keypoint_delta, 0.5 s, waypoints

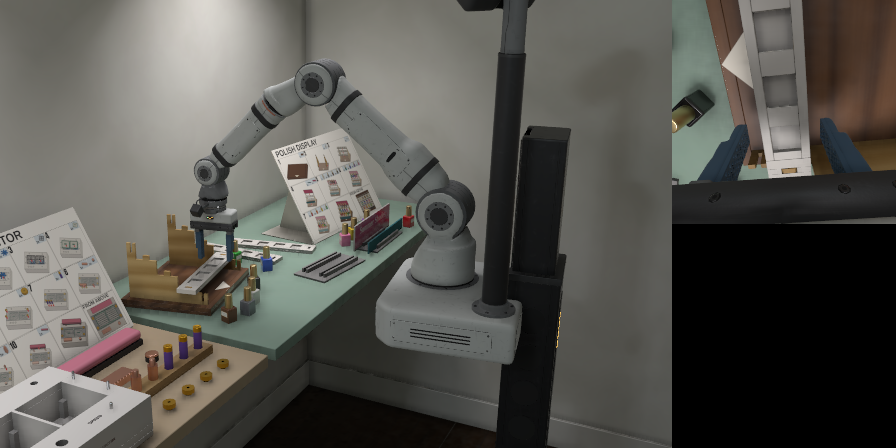R -302 728 1959, 0 100 0, -97 0 24, 66. Camera 807, 0 31 95, 100 -1 0

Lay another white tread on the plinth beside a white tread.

R562461592477501461522500541
